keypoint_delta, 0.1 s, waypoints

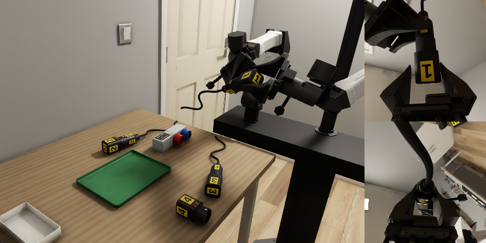R 175 284 919, -4 17 -98, 77 64 8, 40. L 215 234 858, -89 -28 37, -46 59 -66, 71. Camera 1385, 2 41 91, 100 -4 0

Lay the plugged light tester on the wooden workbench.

R498501500510505501496492499 L500500500499500499499500499
